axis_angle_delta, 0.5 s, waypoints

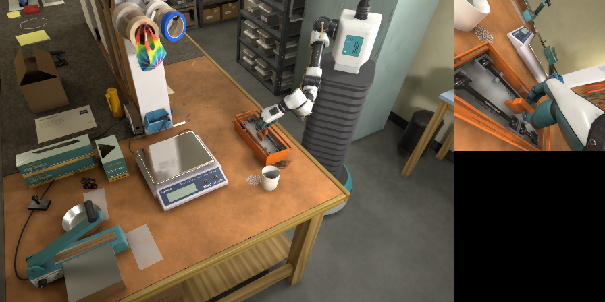R 618 -305 104, -16 -35 -92, 76 -64 11, 11, tips 15 33 124, 24 59 125, 6 59 125, -10 43 56, -22 42 51. Base. Camera 1826 -1 1120, -67 -28 -69, -38 92 0

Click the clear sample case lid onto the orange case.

position: -0.3 -0.5 -0.4; rotation: 0.67 -0.75 0.02 1.9; gripper: 0.0; thumb: 0.1 1.8 -0.6; index: -0.2 -0.8 -0.3; middle: 0.0 -1.0 -0.5; ring: 0.0 0.0 0.0; little: 0.1 -0.1 0.1
base: 0.0 0.0 0.0
